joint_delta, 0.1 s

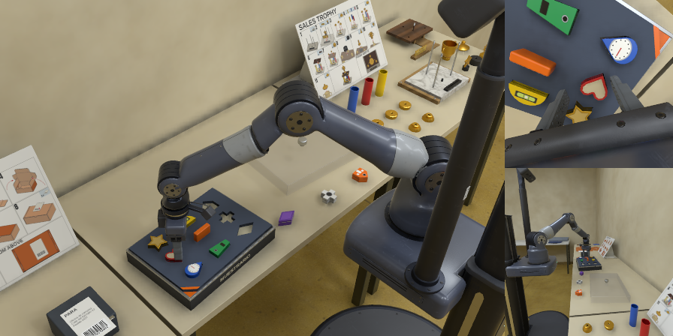R joints -48 68 52 0 59 0, 463 448 92, 0 0 -100, -75 67 0, 64. Torso joints 556. Base. Camera -380 1050 1232, 53 -54 -65, -70 -71 2

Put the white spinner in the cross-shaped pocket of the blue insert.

R526421621500459509500 B500500500
